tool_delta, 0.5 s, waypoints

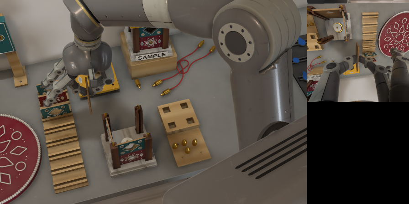R -163 900 670, -12 99 -1, -98 -12 -18, 0, tips 0 -12 175, 30 100 174, 0 8 178, -30 103 173. Base. Camera 1931, 1 82 57, 100 -1 0

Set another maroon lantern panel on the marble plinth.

R533435471501487611500t500519490i500499501m500469482r500505497 B500500500
